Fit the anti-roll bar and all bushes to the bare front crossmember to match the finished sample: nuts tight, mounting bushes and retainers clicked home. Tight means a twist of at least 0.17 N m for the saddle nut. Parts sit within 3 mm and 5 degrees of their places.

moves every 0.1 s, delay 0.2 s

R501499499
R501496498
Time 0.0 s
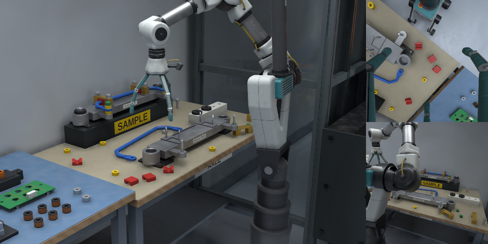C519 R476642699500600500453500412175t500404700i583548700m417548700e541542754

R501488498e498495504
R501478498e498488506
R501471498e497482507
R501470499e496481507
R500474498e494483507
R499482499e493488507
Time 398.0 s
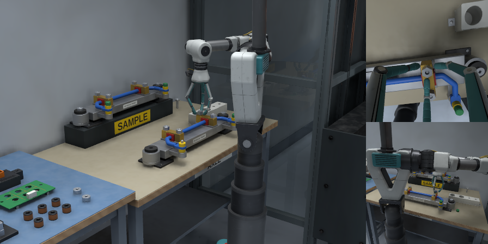C519 R516678816500600500592500540038t500475699i522513700m478512699e586607871

R501499498500429500500e504494500
R500499499500429500500
R500498499500430500500
R501499498500430500500
R501499498500429500500
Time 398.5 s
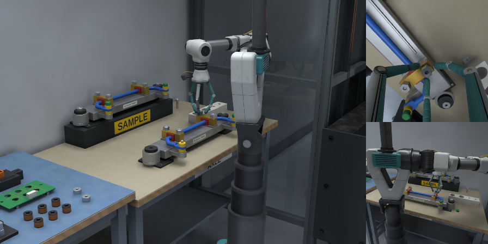C519 R516678817500600500514500599038t500475699i522513700m478512699e586606871

R501499498500429500500
R500499499500429500500
R500499499500430500500
R500499499500433500500
R500499498501452500500
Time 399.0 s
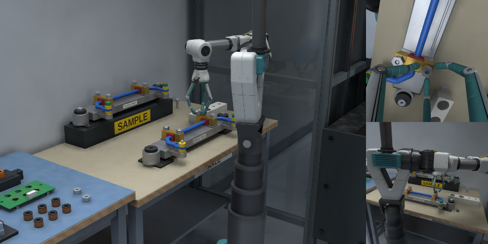C519 R516678816500600500423500564038t500475699i522513700m478512699e586606871

R501499498501474500500
hold
R501499499500498500500t500502500i497498500m502499500
Rt500508500i495497500m507496500
R500498499t500509500m508495500
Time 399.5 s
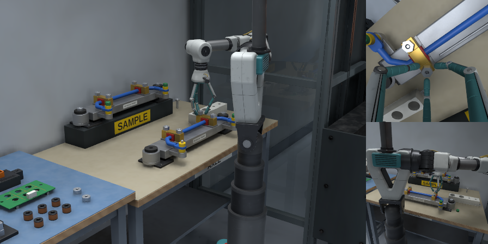C519 R516679816500600500401500516038t500475699i522513700m478512699e586606871

Rt500504500i495497500m504498500
Ri498499500
R500499498t500505499i493496498m506497498
Rt500511497i487492495m513493496
Rt500508498i491494497m509495497
R500499498500504500500t500508497i490494496m510494496
R500499498500523500500t500509497i489494496m510494496
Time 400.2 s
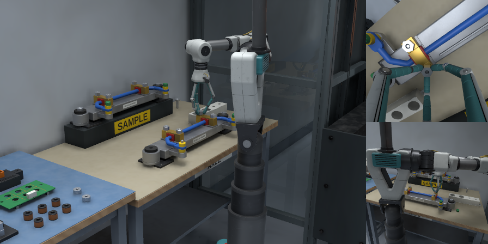C519 R516678817500600500401500516020t500484699i514508699m487508699e586606871

R500499498500545500500m511494496
R501499498500562500500t500510497i488494496m511493496
R501499498500568501500
R500498498500570501500t500511497i486492495m513492495
R500498499500570501500t500512496i485491494m515491494
